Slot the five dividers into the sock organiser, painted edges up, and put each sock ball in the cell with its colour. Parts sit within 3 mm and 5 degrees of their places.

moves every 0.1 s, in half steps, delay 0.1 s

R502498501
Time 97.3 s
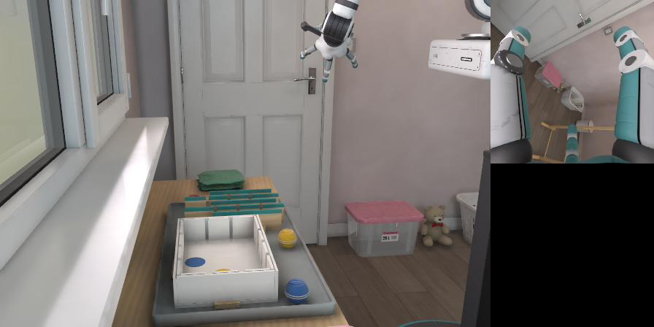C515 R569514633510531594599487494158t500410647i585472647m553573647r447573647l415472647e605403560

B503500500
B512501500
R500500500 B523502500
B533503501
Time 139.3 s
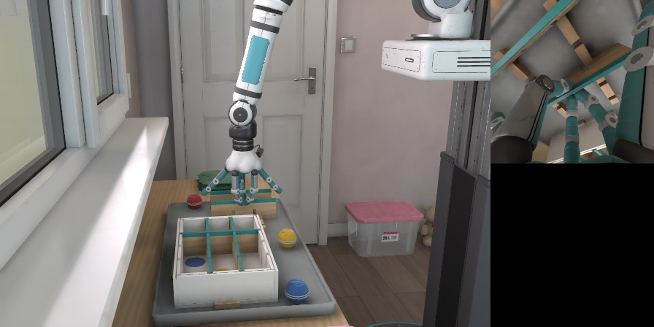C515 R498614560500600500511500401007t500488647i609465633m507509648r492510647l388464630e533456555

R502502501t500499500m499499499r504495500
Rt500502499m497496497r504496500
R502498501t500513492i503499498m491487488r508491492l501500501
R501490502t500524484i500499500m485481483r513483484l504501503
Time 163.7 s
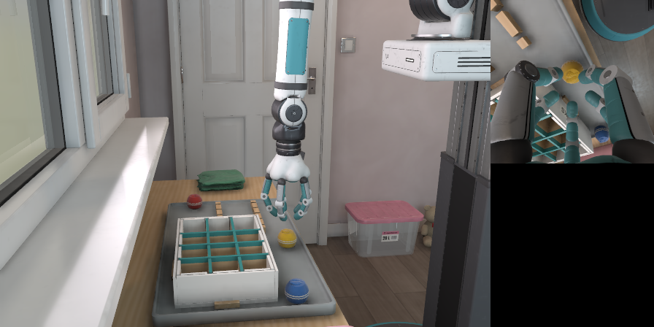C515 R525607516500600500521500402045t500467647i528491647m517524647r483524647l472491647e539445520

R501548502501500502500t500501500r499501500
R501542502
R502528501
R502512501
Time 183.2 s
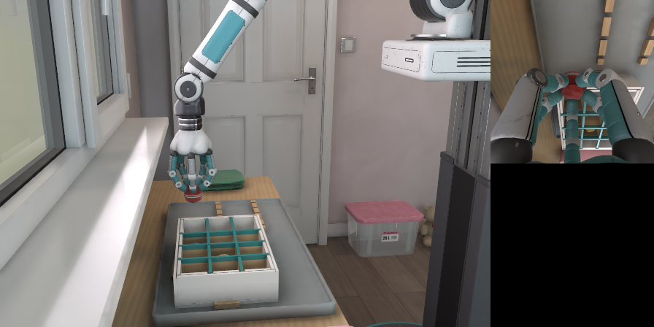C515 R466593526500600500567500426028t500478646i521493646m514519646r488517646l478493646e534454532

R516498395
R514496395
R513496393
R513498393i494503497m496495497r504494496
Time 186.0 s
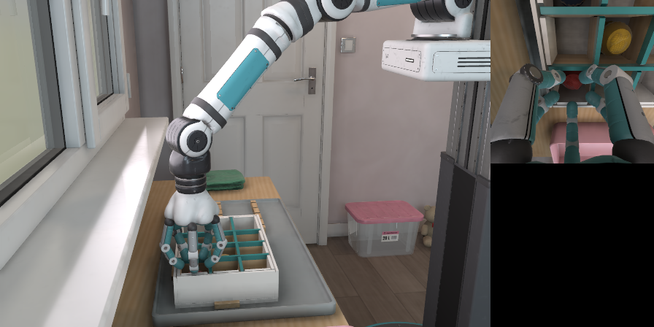C515 R473608459500600500567500426041t500471646i527491646m517524646r483523646l474491646e542481499

Rl499501501
Rl498501501
Rl497499501
Rl496498501
R501496502l495497500
R501486502l495496500
R503472503l495496500
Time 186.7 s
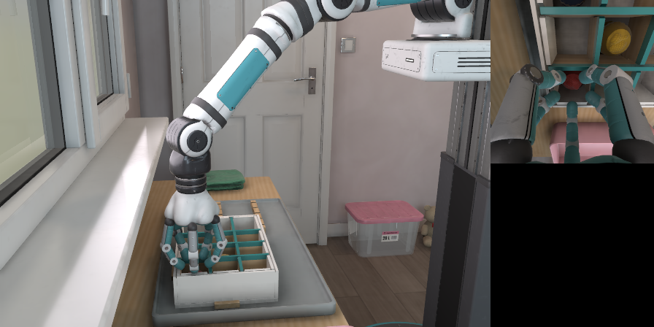C515 R473608459500600500567500426041t500472646i527491646m517523646r483523646l472491647e542480499

R510454514497506505500l500499500
R517440526494514508500l503502500
R530442542492522510500
R539454554493526512500
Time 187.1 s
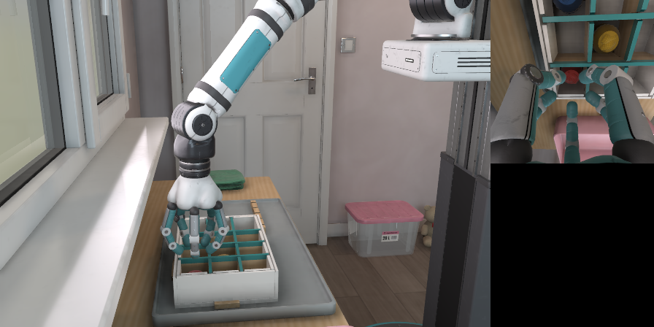C515 R475598462496600497561500421041t500472646i527491646m517523646r483523646l471490647e542461501

R545460561491528515500
R545460563491528515500
R545462561491526513500
R542466557491524513500m500500501
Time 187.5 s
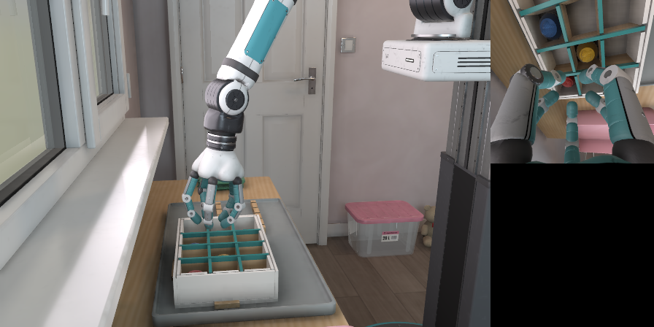C515 R484589475483598493544501410041t500472646i527491646m517523646r483523646l472491647e546441507

R531474546494520510500
R520482530497514505500
R512490513499506502500
hold
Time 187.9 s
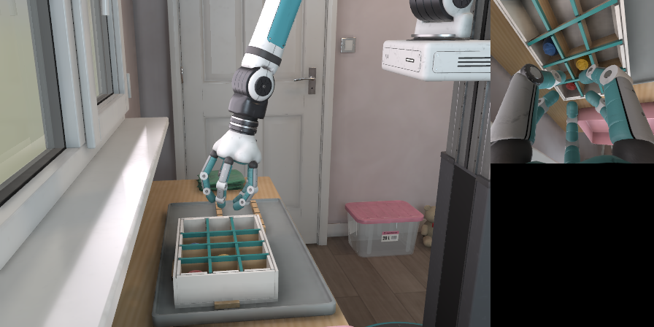C515 R490584483476597491531499405041t500472646i527491646m517524647r483523646l473491647e549434510

hold
hold
hold
hold
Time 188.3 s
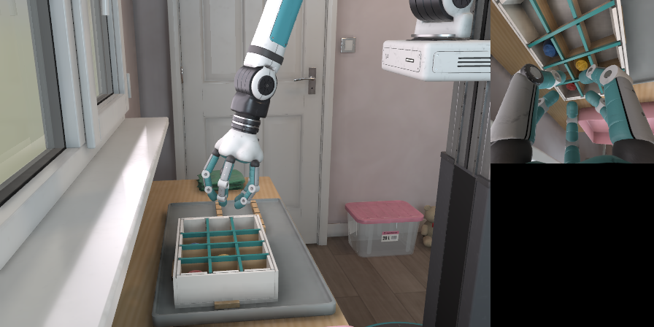C515 R490584483476597491531499405041t500472646i527491646m517523647r483523646l473491647e549434510

hold
hold
hold
hold
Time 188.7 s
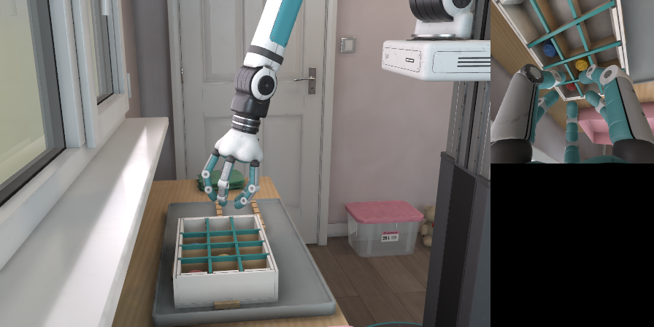C515 R490584483476597491531499405041t500472646i527491646m517523647r483523646l473491647e549434510

hold
hold
hold
hold
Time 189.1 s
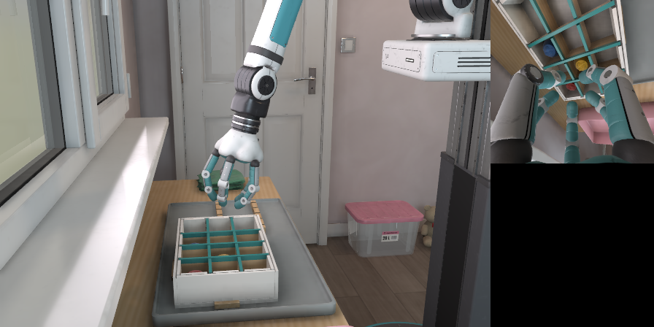C515 R490584483476597491531499405041t500472646i527491646m517523647r483523646l473491647e549434510

done
